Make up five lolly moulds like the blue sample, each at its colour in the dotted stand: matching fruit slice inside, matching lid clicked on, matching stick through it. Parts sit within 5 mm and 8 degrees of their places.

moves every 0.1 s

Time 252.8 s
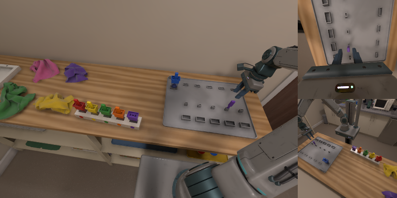C552 R613635362485599502516501599032e600540285

R506519501
R499515500
R499508500
R500503500
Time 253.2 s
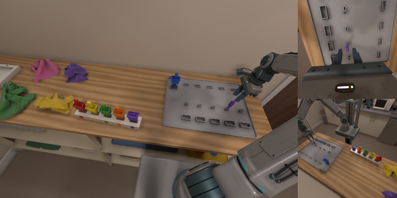C552 R614641362485599502516500599032e603543287

hold
hold
R500508499
R501516498500499500500
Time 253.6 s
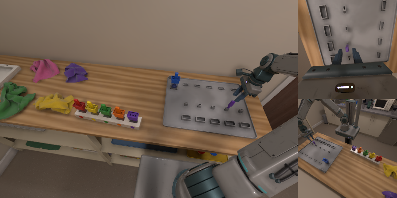C552 R614643362485599502516500599032e603544287

R500523499
R500525500
R499520500
R500512500
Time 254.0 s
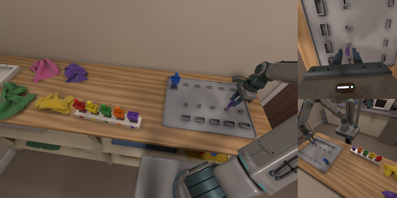C552 R614652362485599502515501599032e606548289

R500505500
R500502500
hold
R500500499500500500468
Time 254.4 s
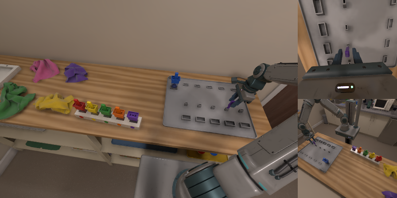C552 R614654362485599502515500599032e606548290

hold
hold
hold
hold
hold
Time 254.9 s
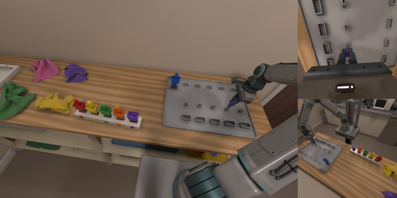C552 R615654362485599503515499599011e606548289

R500495499
R500489499
R499480499
R497473498
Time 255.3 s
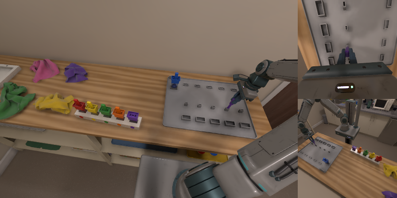C552 R614648362485599502515500599011e605546288

R481471496
R464474495e480477489
R452479493
R448484491
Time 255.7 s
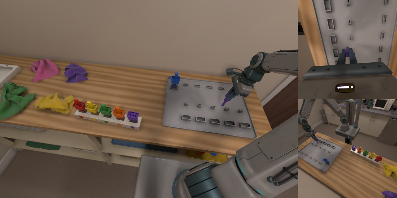C552 R598638359486599502515500599011e596537284

R445488492500501501500
R445489492
R445490491
R445490491499501501500
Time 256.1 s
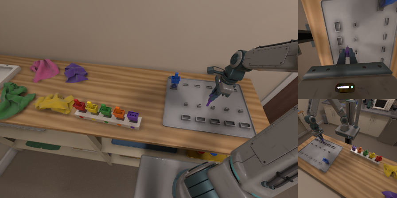C552 R574633356485599502516500599011e583528282

R445490491
R446491492
R446491492500500501500
R445490492500501501500
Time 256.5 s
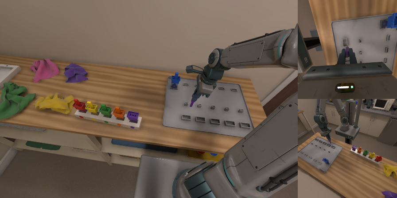C552 R551630352485599502517501599011e570522280

R445490491
R445491491499501501500e478493497
R446491492
R446491492
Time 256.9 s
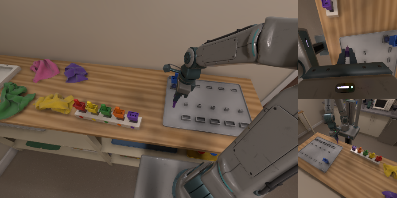C552 R527626348485599501518501598011e559518279

R445491491500501501500
R445491491
R446491491
R446492492499500501500
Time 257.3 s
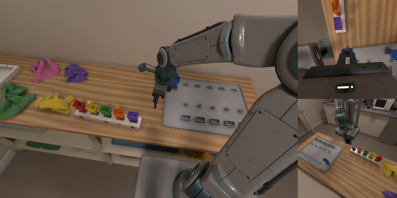C552 R503622344484599502519501598011e550517279

R445494492499501501500
R446497492
R452502492
R461509493
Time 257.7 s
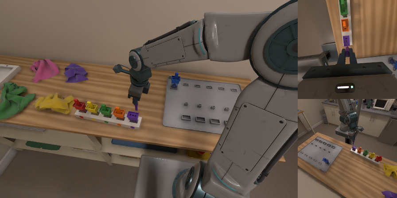C552 R481622341484599502520502598011e546519287

R478515497
R493517499
R501512499
R501507499
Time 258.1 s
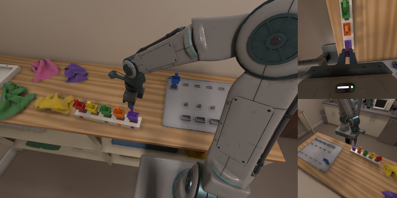C552 R478627340483599502520502598011e544521294

R500503500
R500502501
hold
hold
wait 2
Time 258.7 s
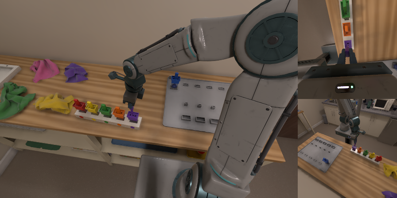C552 R478628341483599502520502598011e544521294

R501499500499500500500
hold
R500500500
hold
R500501500
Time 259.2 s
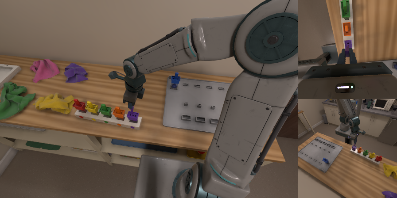C552 R478628341483599501520503598011e544522295

R501503500
R502507501
R502509501
R501509500
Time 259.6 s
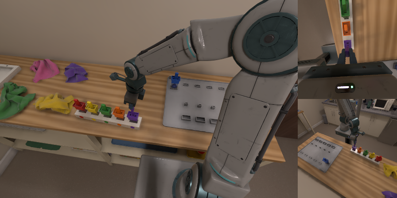C552 R478631341483599501520503598011e544522296

R500507499
R500506499
hold
R501501500
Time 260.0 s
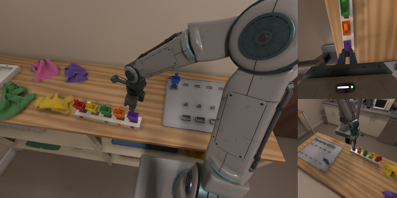C552 R478633341483599501520502598011e544523298

hold
hold
R500505500
R500511500
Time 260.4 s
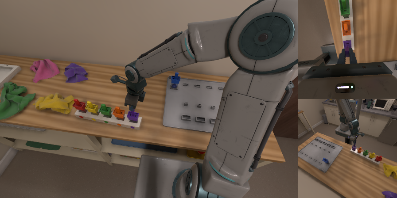C552 R478634341483599501520502598011e544523299

R500518499e499507514
R500522499e498509516
R500518500e497507512
R500511499e497504507
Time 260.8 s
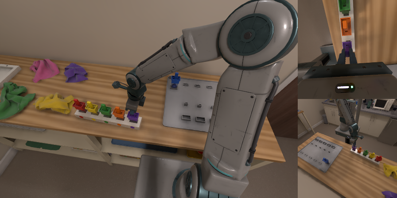C552 R478642341483599501520503598011e543526304

R501505499
hold
hold
R500500500500500500521
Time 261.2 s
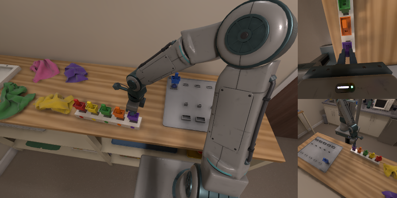C552 R478643341483599501520502598011e543527305

hold
hold
hold
R500500500
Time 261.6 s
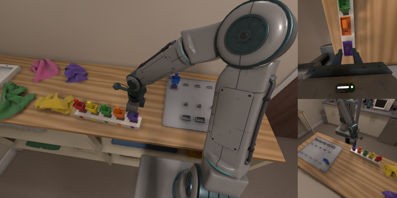C552 R478643341483599501520502598032e543527305

hold
hold
R500491500
R500480500
R501466500
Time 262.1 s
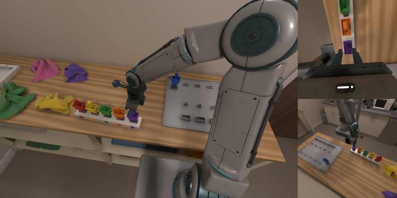C552 R478638341483599501520502598032e544525302

R503457500
R511455499
R521458497500500500500
R532467494
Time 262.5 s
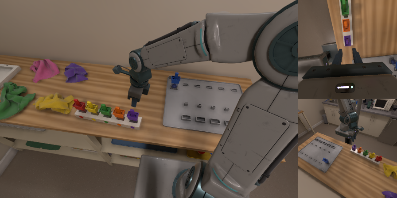C552 R485619340483599501520502598032e546518286

R540477492e475485437
R544486491500500500500
R540491492
R531496494
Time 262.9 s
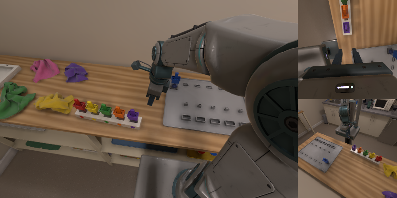C552 R502614336483598501520502598032e533514262

R520498496
R509499498500500499500
R503499499
hold
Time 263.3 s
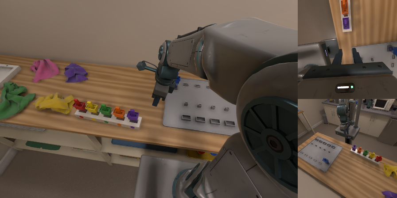C552 R505613335483599501520502598032e529515258

hold
hold
hold
hold
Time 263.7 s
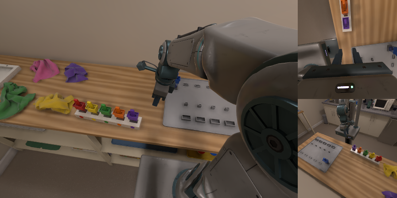C552 R505613335483599501520502598032e529515258

hold
hold
hold
hold
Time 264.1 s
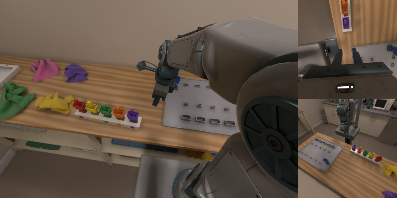C552 R505613335483599501520502598032e529514258

done
